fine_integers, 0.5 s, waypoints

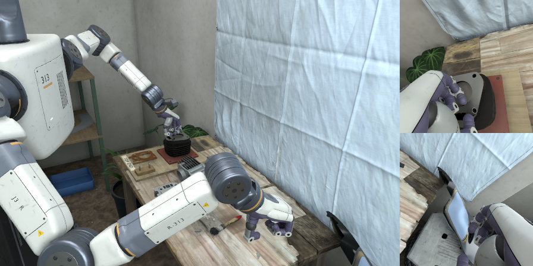R 648 -255 253, 4 1 -100, 92 40 5, 22, tips 16 21 107, 17 73 108, 6 44 74, -10 40 66, -22 39 60. L 382 527 123, 1 -22 -98, -58 -80 17, 8, tips 18 -30 107, 18 -63 108, 7 -43 74, -10 -40 66, -21 -39 59. Base. Camera 499 -807 764, 0 91 -42, 100 -1 0
64847,-25493,25330,17029,26039,536,2234,1633,2076,10660,1675,7257,10759,647,4363,7428,-1009,4036,6574,-2152,3929,5951,38185,52659,12285,27950,-8853,1156,788,1759,-3034,10652,1770,-6323,10766,651,-4321,7411,-977,-3993,6578,-2142,-3927,5919,0,0,0

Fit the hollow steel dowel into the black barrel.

64835,-25493,25343,17027,26040,544,2263,1626,2077,10654,1680,7245,10755,648,4364,7438,-1014,4041,6577,-2125,3928,5961,38749,52273,12272,29863,-11527,-7105,781,1759,-3031,10638,1805,-6278,10763,649,-4322,7423,-977,-3992,6585,-2120,-3930,5930,-5,10,3
